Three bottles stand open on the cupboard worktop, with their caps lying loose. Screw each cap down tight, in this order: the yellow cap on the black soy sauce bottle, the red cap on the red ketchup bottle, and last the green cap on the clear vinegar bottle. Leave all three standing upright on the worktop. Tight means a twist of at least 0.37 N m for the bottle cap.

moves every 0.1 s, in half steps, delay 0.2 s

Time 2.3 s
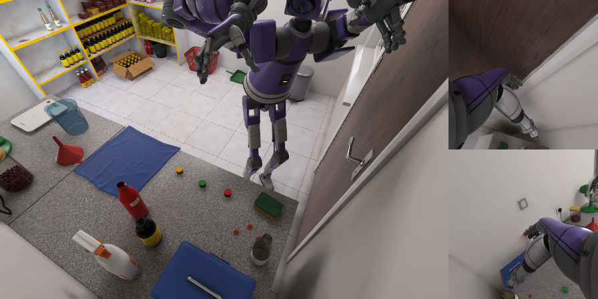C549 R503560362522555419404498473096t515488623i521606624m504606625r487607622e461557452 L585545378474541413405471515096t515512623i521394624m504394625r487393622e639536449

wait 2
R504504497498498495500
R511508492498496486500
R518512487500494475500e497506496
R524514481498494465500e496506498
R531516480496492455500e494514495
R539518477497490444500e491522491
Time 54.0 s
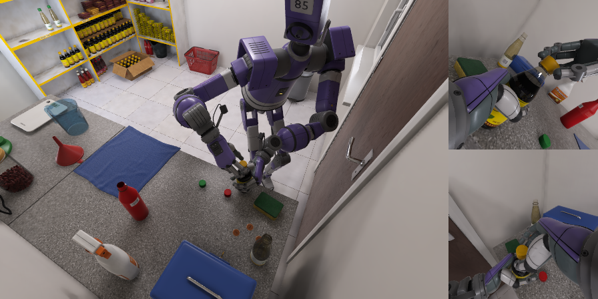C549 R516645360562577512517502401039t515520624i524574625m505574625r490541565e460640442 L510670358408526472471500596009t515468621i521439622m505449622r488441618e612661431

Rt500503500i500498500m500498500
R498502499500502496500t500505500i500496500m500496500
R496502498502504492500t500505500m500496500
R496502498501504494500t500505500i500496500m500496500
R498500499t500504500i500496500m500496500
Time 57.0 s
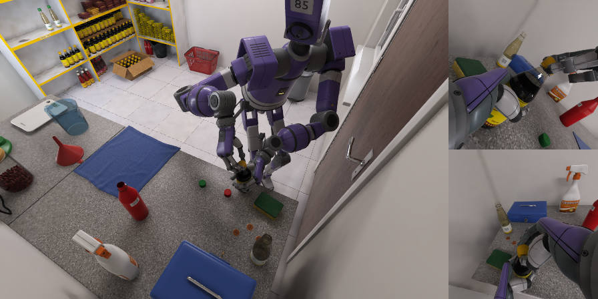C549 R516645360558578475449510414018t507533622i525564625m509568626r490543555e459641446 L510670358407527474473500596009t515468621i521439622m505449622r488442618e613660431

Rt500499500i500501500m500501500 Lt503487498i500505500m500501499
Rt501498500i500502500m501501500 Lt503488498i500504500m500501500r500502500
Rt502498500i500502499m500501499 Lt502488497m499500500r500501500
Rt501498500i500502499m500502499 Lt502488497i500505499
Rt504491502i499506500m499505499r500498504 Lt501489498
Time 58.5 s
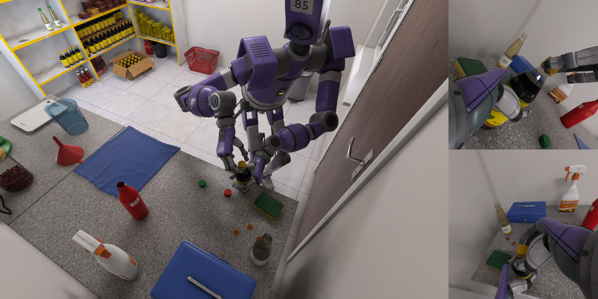C549 R516645360557578474448510415037t515521624i524573625m506573626r490540566e459641447 L510670358408526472471500596017t516473623i522436623m505447623r488441619e612661431

R492502494499462493500
R497500494496462495500 Lr500501500
R498502495495460497500 Lt500490498i499506499
R498502495495462497500
R497500496495462497500
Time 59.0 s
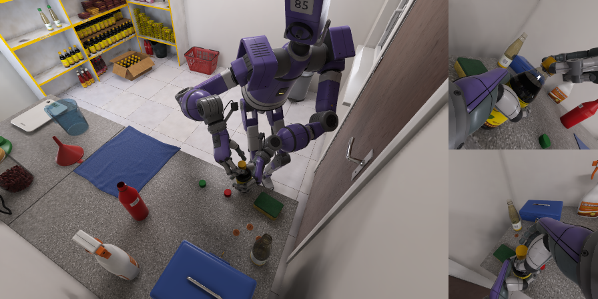C549 R515645360566574493478510403039t514520624i524574625m506574626r490540566e460644447 L510670358408526472471500596015t516472622i522436623m504447623r487441619e612661431

R500500496492462498500
R500500496492462498500
R500500496495462497500
R500502496495462497500
R498502495495464497500
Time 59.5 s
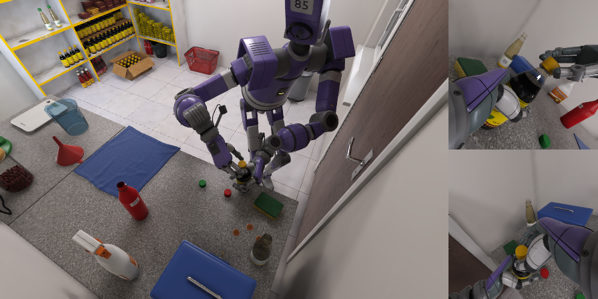C549 R515645359567573512512505401039t514520624i524574625m506574626r490540566e460641443 L510670358408526472471500596015t516472622i521435623m504447623r487441619e612661431

R499500497496478498500
hold
hold
hold
Rt501502500i500498500m500497499 Lt500485497i499509498r501502499
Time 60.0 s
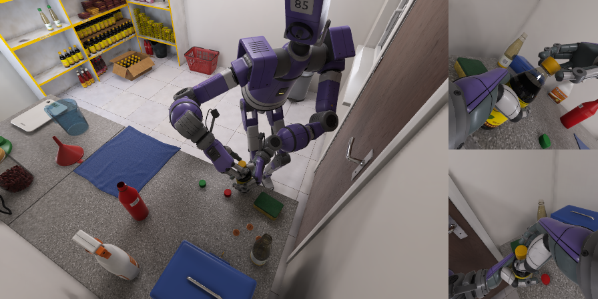C549 R515645359566572521528502404039t514520624i524574625m506574626r490540566e460639439 L510670358408526472471500596016t516472622i521435623m504447623r487441619e612661431

R500502500500502500500t501504500i500496500m500494499 Lt501472490i499516495m500505498r501504499
R500500500500504500500i500496500m500495500 Lt502471489i499517494
R498500499t500504500i500496500m500496500 Lt502469488i499519494m500509497r500504499
R498500499500504500500i500496500m500496500 Lt502472490r500505498
R498500499502504501500t500503500i500496500m500495500
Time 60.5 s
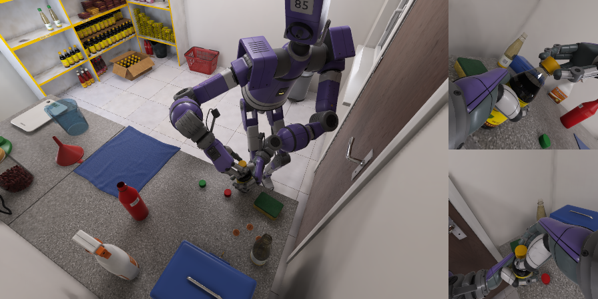C549 R515645359566572520527502404030t515524624i524569625m506568625r490540566e460639440 L510670358408526472471500596007t515467621i521440621m504449622r488442619e612661431

R500500500t500503500i500496500
R500500500502504501500t500503500i500496500m500501500
R501502503502516501500t500499500i500495500m500501500
R501502503504526502500t501514496i499494498m499492497r500500499
R500500504504532502500t503529490i497487495m499485494r500500497
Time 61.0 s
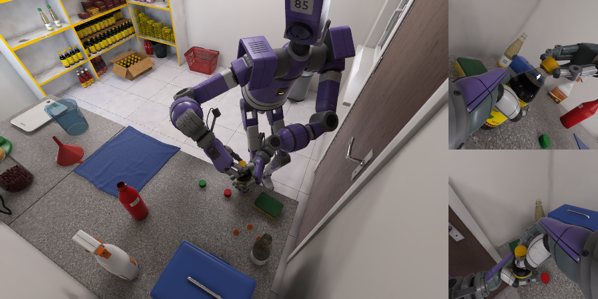C549 R515645359567573516520503402025t515526624i524565626m506566625r490540566e460640441 L510670358408526472471500596008t515469621i520441622m504451622r488444618e612661431

R499500502505534503500t504530489i497487495m499485494
R499500502505532503500i498486495r500500497
R501500503505532503500t507530488i498485494m500484493r500500497
R501500503504534502500t508534486i497483494m500481492
R501500503504534500500t509537483i496481492m499479489r500500497
